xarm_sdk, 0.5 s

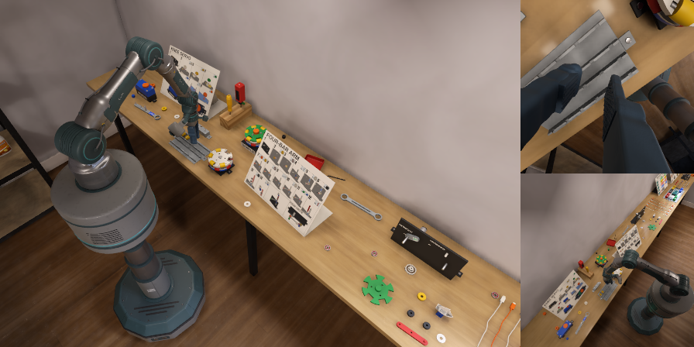R 431 -344 913, -17 4 -98, -94 29 18, 30. Base. Camera -943 -486 2235, 64 -9 -77, -16 -99 -1
arm.set_servo_cartesian([431.0, -343.7, 913.0, 169.8, -0.6, -106.7])
arm.set_gripper_position(288)
base.move(0.0, 0.0, 0.0)

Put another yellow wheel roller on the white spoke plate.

arm.set_servo_cartesian([531.4, -291.3, 892.2, 170.4, 0.2, -139.9])
base.move(0.1, 0.0, 0.0)
